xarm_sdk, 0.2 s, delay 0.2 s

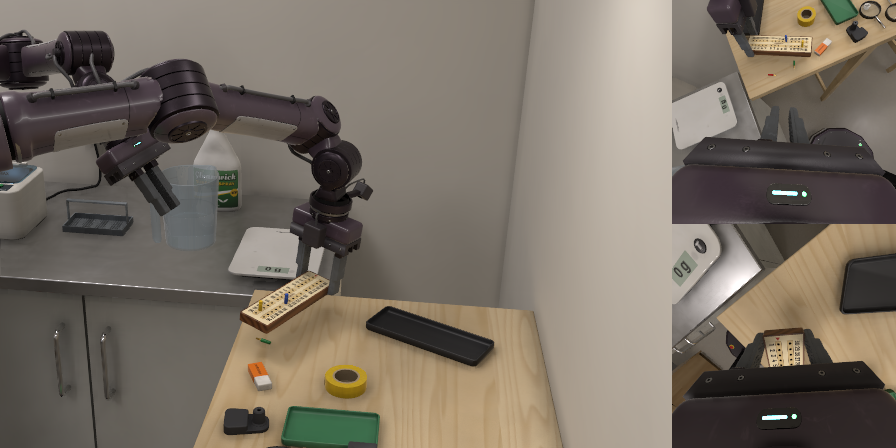R 642 -189 950, -9 8 -99, 39 -91 -11, 56. L 438 -41 1071, 37 -49 -79, -89 -42 -15, 14. Camera -79 -1338 1638, 50 77 -40, 84 -54 3
right.set_servo_cartesian([641.6, -188.6, 950.4, -173.7, 2.9, 23.5])
right.set_gripper_position(429)
left.set_servo_cartesian([438.1, -41.1, 1071.5, -169.2, -36.3, -71.1])
left.set_gripper_position(106)

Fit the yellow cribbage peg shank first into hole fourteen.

right.set_servo_cartesian([645.4, -171.1, 944.7, -177.0, 2.8, 39.7])
right.set_gripper_position(306)
left.set_servo_cartesian([438.4, -40.9, 1071.1, -169.2, -36.3, -71.1])
